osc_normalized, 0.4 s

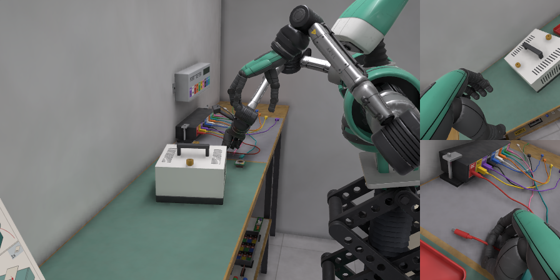R 552 -152 7, 37 6 -93, 15 -99 0, 0, tips 18 37 106, 19 51 108, 7 45 64, -10 42 57, -22 41 51. L 373 332 308, 0 0 -100, -100 0 0, 61, tips 15 -9 125, 21 -85 126, 4 -85 125, -12 -86 122, -27 -87 110. Base. Camera 247 1326 538, 22 -93 -30, -97 -23 1

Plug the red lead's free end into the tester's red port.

[0.097, -0.193, -0.045, 0.011, -0.110, -0.094, 1.00, 0.000, 0.000, 0.000, 0.000, 0.000, 0.000, -0.001, -0.001, 0.006, 0.001, -0.003, 0.010, -0.004, 0.003, 0.008, 0.000, 0.000, 0.000, 0.000, 0.000, 0.000, -0.27, 0.000, 0.000, 0.000, 0.000, 0.000, 0.000, 0.000, 0.000, 0.000, 0.000, 0.000, 0.000, 0.000, 0.000, 0.000, 0.000, 0.000, 0.000]
